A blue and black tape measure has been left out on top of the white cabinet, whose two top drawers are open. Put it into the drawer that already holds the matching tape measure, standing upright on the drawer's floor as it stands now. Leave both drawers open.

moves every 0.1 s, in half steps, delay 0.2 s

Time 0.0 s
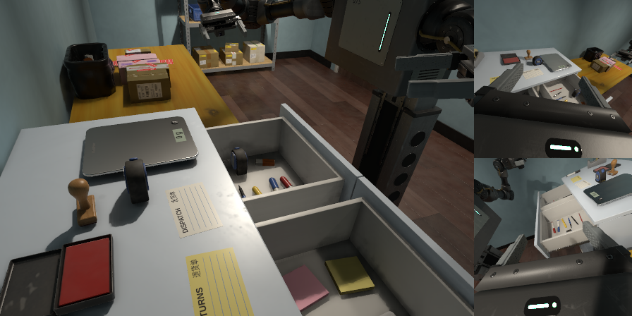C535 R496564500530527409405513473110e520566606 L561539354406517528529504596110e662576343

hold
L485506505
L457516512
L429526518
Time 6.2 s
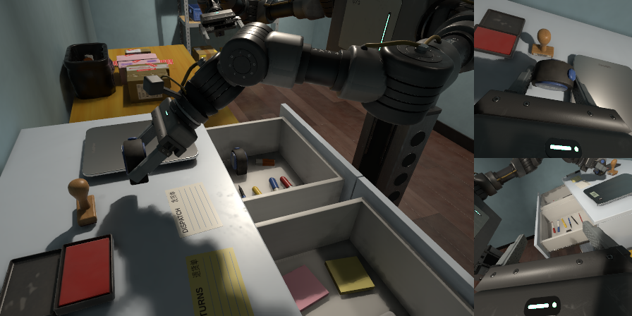C535 R496564500530527409405513473110e520566606 L455586361428564476468500595071e565543358

hold
L503496501
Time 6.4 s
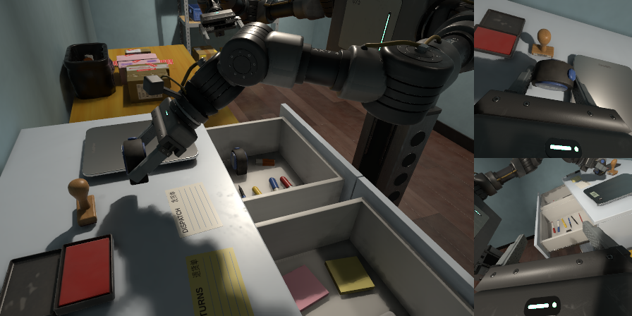C535 R496564500530527409405513473110e520566606 L455586361428564476468500595071e565543358

hold
hold
hold
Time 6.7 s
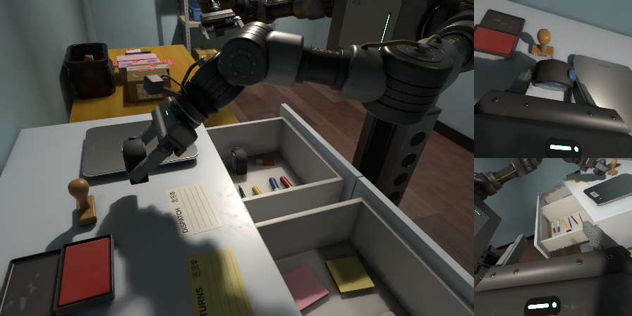C535 R496564500530527409405513473110e520566606 L455586361428564476468500595071e565543358

L525498522499504503500
L551500545499508507500
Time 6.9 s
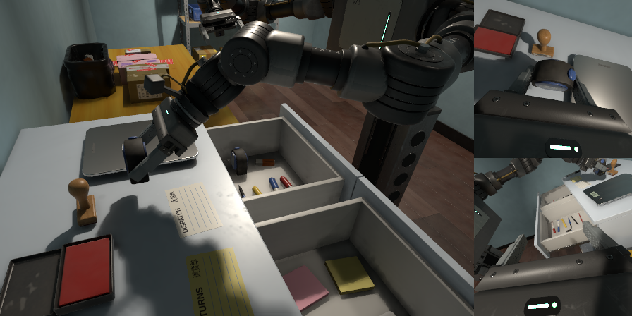C535 R496564500530527409405513473110e520566606 L455585361428564476468500595071e565543357

L569500561498518510500
L577500569499528512500
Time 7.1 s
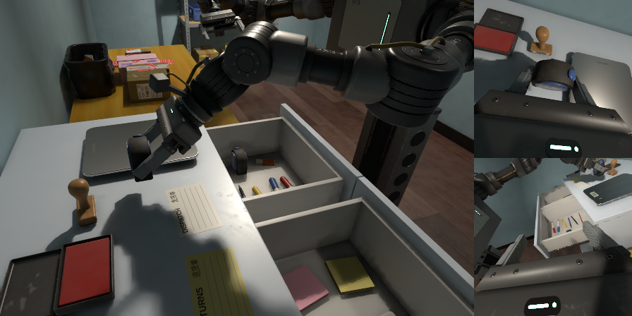C535 R496564500530527409405513473110e520566606 L458585364426563477470500595071e566543356

L575500570499534512500e568512452
L571500567500538509500
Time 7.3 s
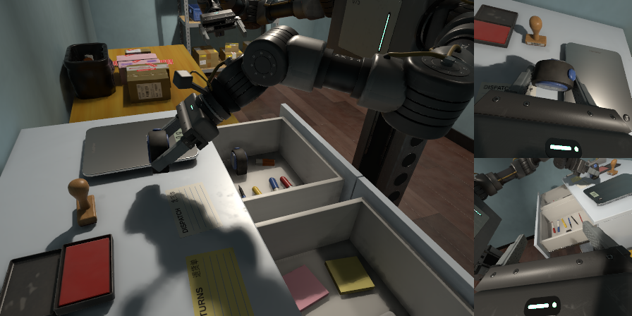C535 R496564500530527409405513473110e520566606 L466585370422560481477500597071e572545352

L571502565500540504500
L573504566500540500500
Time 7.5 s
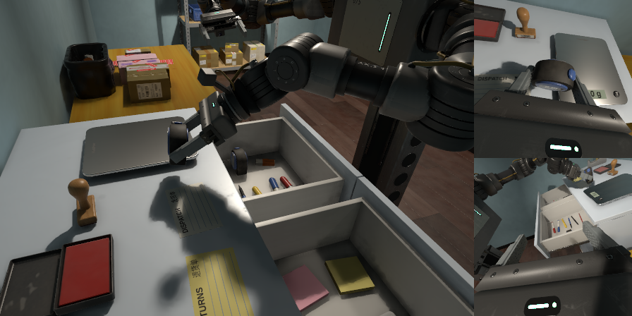C535 R496564500530527409405513473110e520566606 L475586379418556494492500600071e582547344

L574506568501540497500
L573510566500540496500
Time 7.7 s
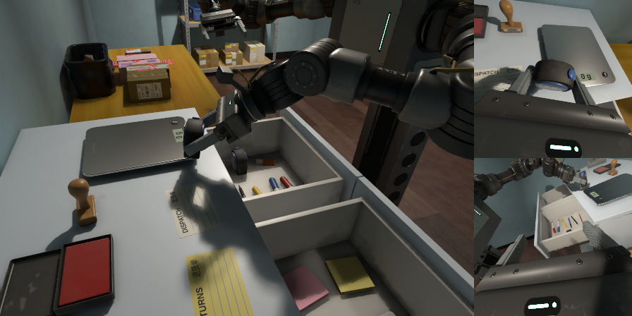C535 R496564500530527409405513473110e520566606 L481586384417556503503500600071e585548343

L573518566500540496500
L569526566500540496500
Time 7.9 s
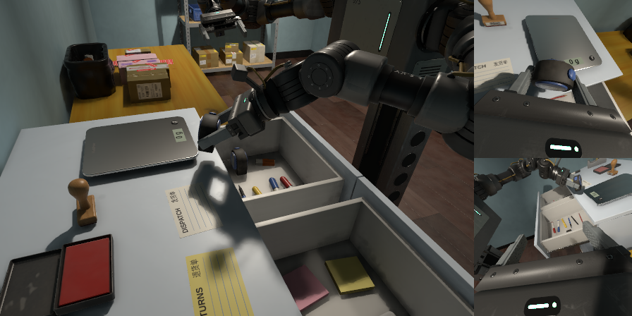C535 R496564500530527409405513473110e520566606 L490587393420557517521500598071e592549339

L564536566498540496500
L562546565498540495500
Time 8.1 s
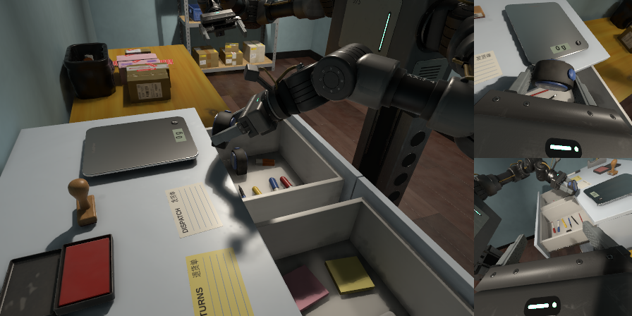C535 R496564500530527409405513473110e520566606 L497590400424558528534500594071e596550338

L555554565498540495500
L547560562498538496500e500524504
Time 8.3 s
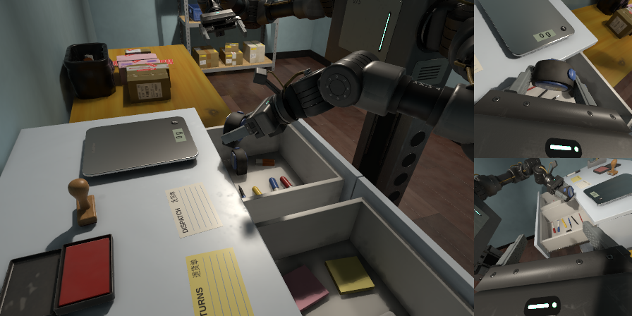C535 R496564500530527409405513473110e520566606 L502593405428560535544500590071e597551337

L544568559498538496500
L538572555498534496500
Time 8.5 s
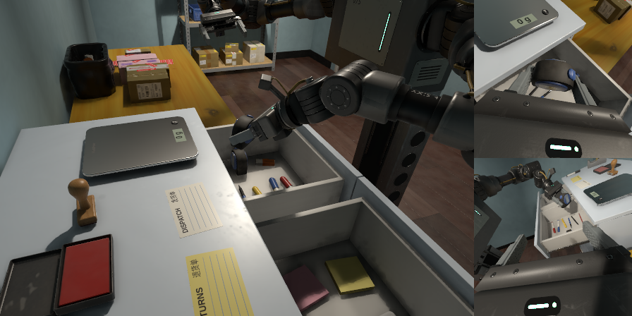C535 R496564500530527409405513473110e520566606 L507599411435561544556500583071e598554337

L535578554498526496500
L531580550497516497500
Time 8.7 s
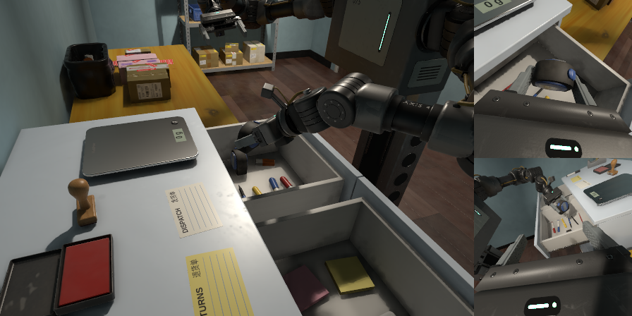C535 R496564500530527409405513473110e520566606 L512606417442562552567500575071e597557338

L526576543
L521572537
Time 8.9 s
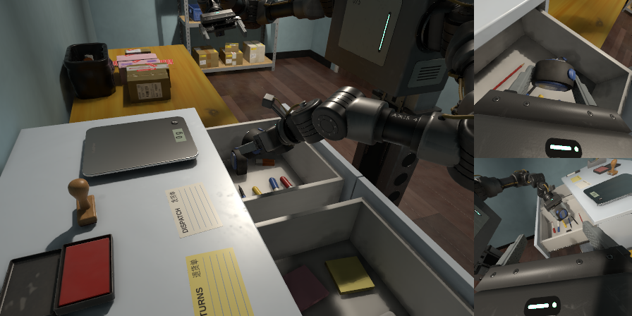C535 R496564500530527409405513473110e520566606 L516617424448564556573500568071e595564341

L515564528
L512558521
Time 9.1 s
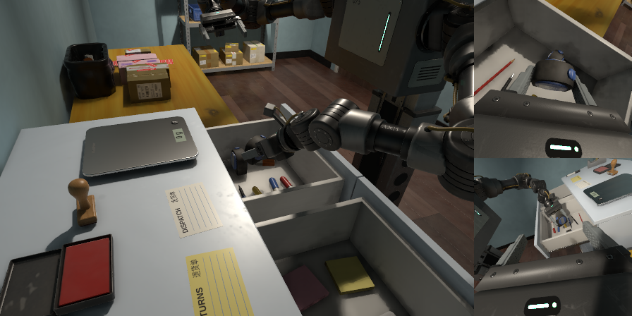C535 R496564500530527409405513473110e520566606 L517623428448564556574500567071e595567342

L510552517
L506546513
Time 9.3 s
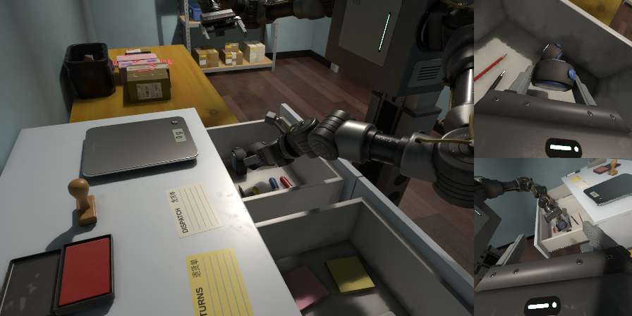C535 R496564500530527409405513473110e520566606 L518630430448564556574500568071e595572344

L504536509
L504530505
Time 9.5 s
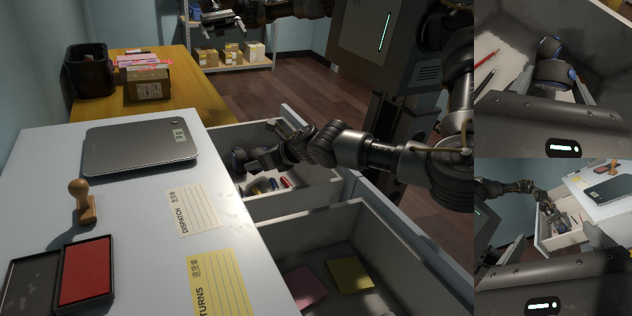C535 R496564500530527409405513473110e520566606 L519636432448564556574500568071e595578346

L503522501e500508504
L500514500
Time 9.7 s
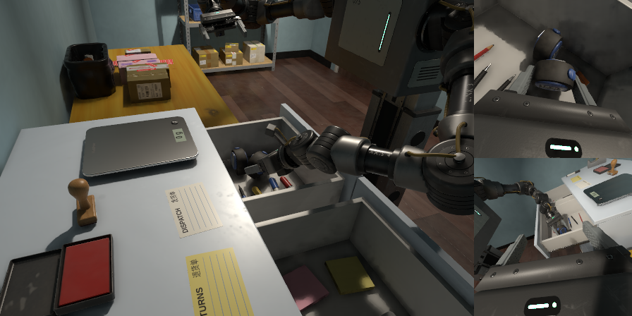C535 R496564500530527409405513473110e520566606 L520640433448564556574500568071e595580347

L500506500
hold
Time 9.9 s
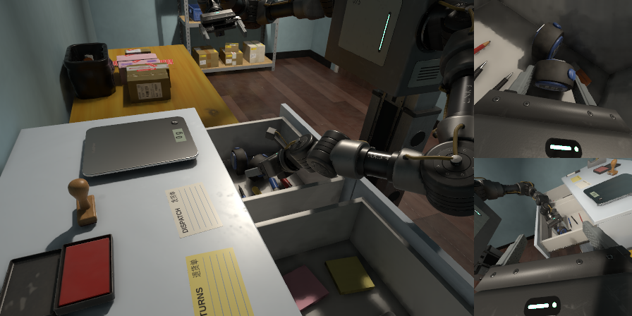C535 R496564500530527409405513473110e520566606 L520642433448564556574500568071e595580347

hold
hold
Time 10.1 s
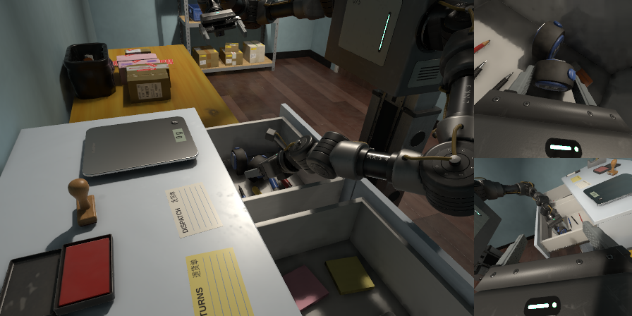C535 R496564500530527409405513473110e520566606 L520642433448564556574500568071e595580347

L500500500502500499515
hold
L500502500500500500500
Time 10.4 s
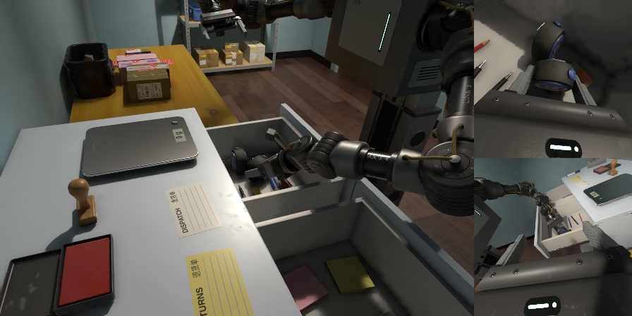C535 R496564500530527409405513473110e520566606 L520642433448564556574500568071e595580347

hold
hold
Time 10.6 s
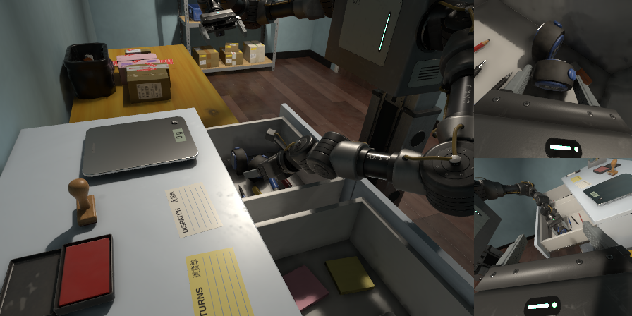C535 R496564500530527409405513473110e520566606 L520642433448564557574500568086e595580347

hold
L502490499
L502472499
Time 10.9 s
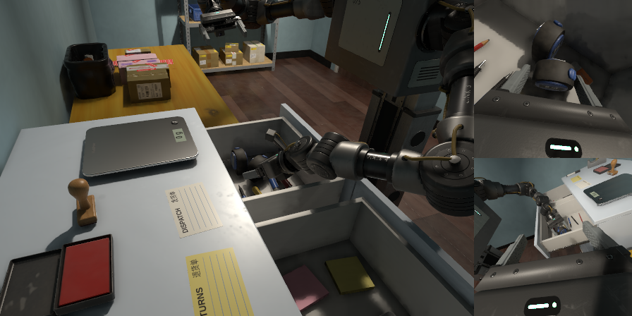C535 R496564500530527409405513473110e520566606 L520642433448564557574500568086e595581347

L500450500
L500430500
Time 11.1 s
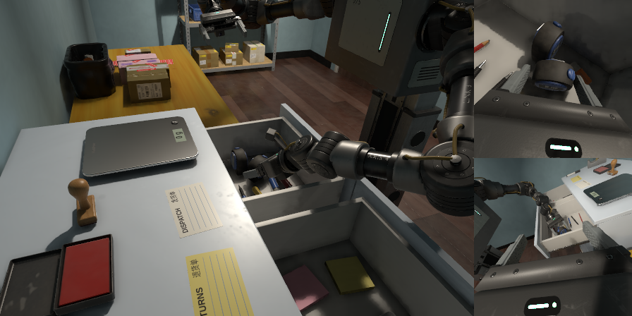C535 R496564500530527409405513473110e520566606 L520641433448564557574500568086e595580347

L500416500
L502404499
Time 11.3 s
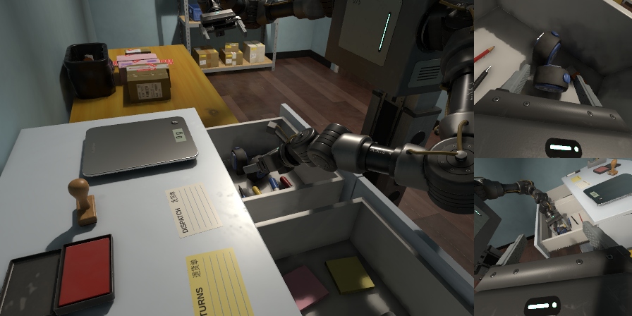C535 R496564500530527409405513473110e520566606 L520635433448564557574500568086e595578346

L503400497500500500507
L504398494e488428483
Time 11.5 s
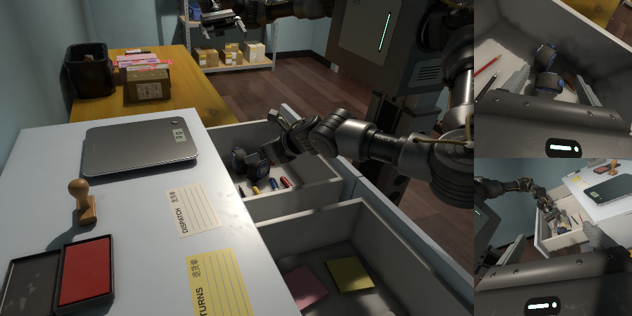C535 R496564500530527409405513473110e520566606 L520625433448564557574500568086e594573344

L508400492500502500518
L512404488
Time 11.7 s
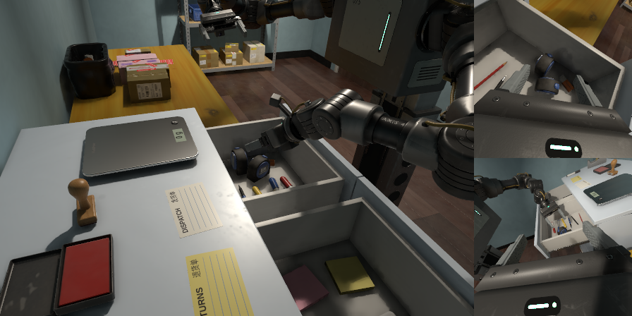C535 R496564500530527409405513473110e520566606 L520612432448564556573500568093e592563342

L515418485499500498506
L516436482
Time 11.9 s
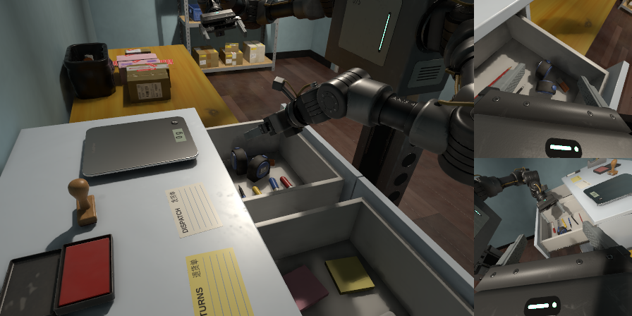C535 R496564500530527409405513473110e520566606 L522602431448564557574500567104e593555340

L513458485
L508480492
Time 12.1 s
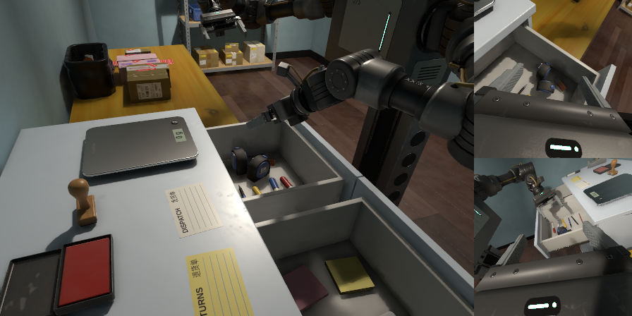C535 R496564500530527409405513473110e520566606 L523595429448564556574500568110e594550339

hold
hold
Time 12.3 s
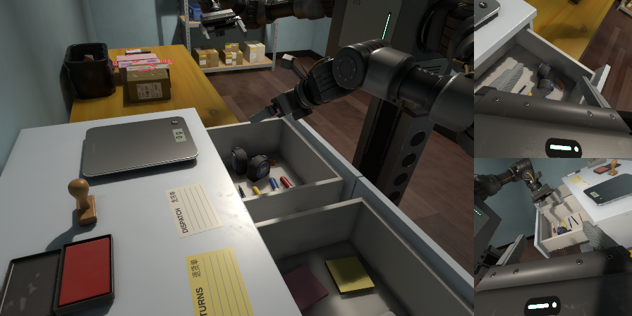C535 R496564500530527409405513473110e520566606 L524592428448564556574500568110e595549338

hold
hold
hold
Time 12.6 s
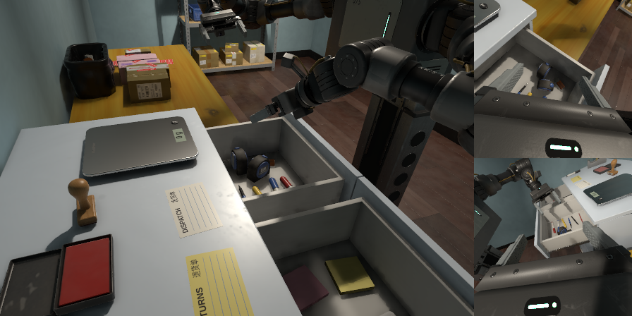C535 R496564500530527409405513473110e520566606 L524592428448565556574500568110e595549338

L499502498
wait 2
L500500500
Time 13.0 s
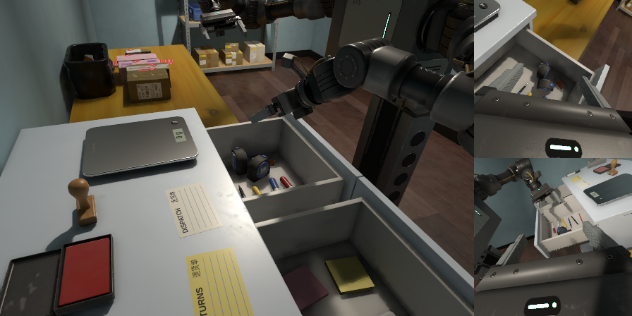C535 R496564500530527409405513473110e520566606 L524592428448565556574500568110e595549338

hold
hold
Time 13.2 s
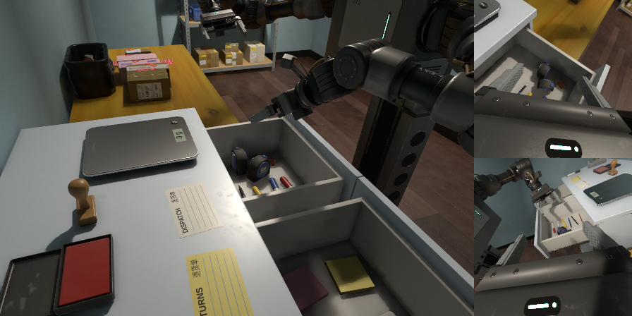C535 R496564500530527409405513473110e520566606 L524593428448565556574500568110e595549338

hold
hold
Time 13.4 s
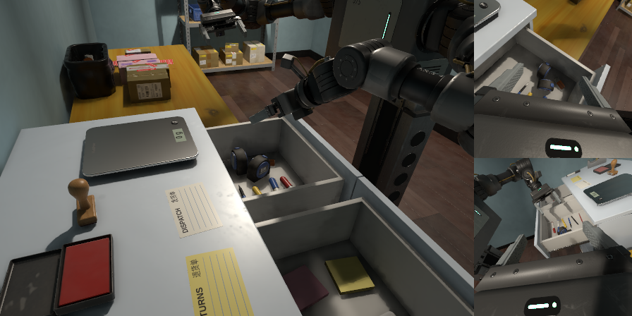C535 R496564500530527409405513473110e520566606 L524593428448565556574500568110e595549338

hold
hold
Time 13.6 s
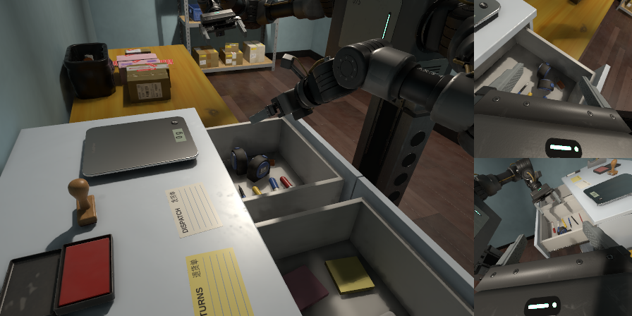C535 R496564500530527409405513473110e520566606 L524593428448565556574500568110e595549338

hold
hold
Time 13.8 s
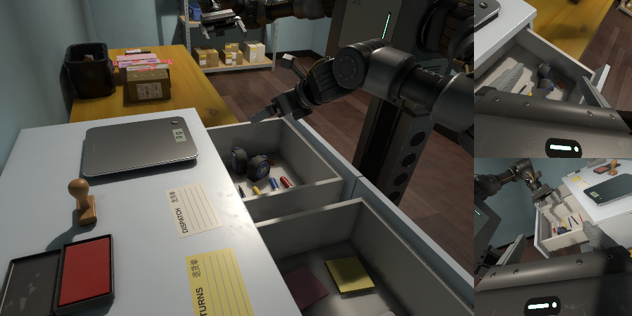C535 R496564500530527409405513473110e520566606 L524593428448565556574500568110e595549338

done
